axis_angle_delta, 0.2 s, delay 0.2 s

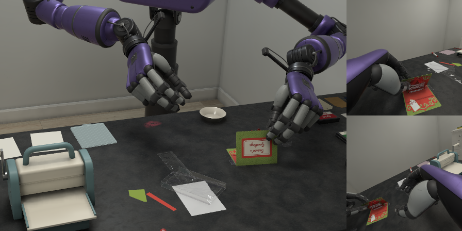R 781 395 168, -2 82 -57, 99 7 7, 70, tips 26 33 217, 41 130 220, 11 130 219, -17 70 115, -37 68 104. L 738 705 90, 54 -28 -79, -74 -60 -30, 5, tips 26 -67 217, 41 -97 219, 11 -99 218, -17 -74 99, -39 -73 89. Camera 2283 968 875, -84 -33 -43, -39 92 6

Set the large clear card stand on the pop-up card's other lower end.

right position: 0.0 0.0 0.0; rotation: -0.04 -0.46 -0.89 0.2; thumb: 0.0 0.0 0.0; index: 0.0 0.0 0.0; middle: 0.0 0.0 0.0; ring: 0.0 0.0 0.0; little: 0.0 0.0 0.0
left position: -1.6 -1.4 -1.1; rotation: 0.65 -0.76 0.00 8.9; gripper: 3.2; thumb: 0.0 1.4 0.1; index: 0.1 -1.5 0.1; middle: 0.0 -1.4 0.1; ring: 0.0 0.4 1.4; little: 0.1 0.4 0.9
